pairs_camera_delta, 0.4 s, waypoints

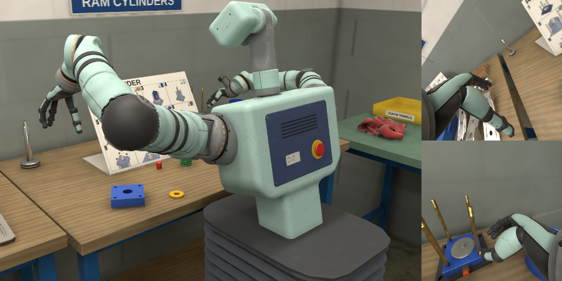R -5 -154 1901, -72 67 21, -2 -33 94, 31, tips 13 18 104, 18 62 105, 3 62 105. L -345 -33 1040, -1 94 33, 87 17 -46, 81, tips 13 10 103, 18 -89 104, 3 -90 105. Base. Camera 576, 1 -94 -33

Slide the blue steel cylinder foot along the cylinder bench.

R: position x=-37 y=+32 z=+9 grip=+1 thumb thumb_x=+0 thumb_y=+0 thumb_z=+0 index index_x=+0 index_y=+0 index_z=+0 middle middle_x=+0 middle_y=+0 middle_z=+0 | base forward=+0 left=+0 turn_left=+0.0
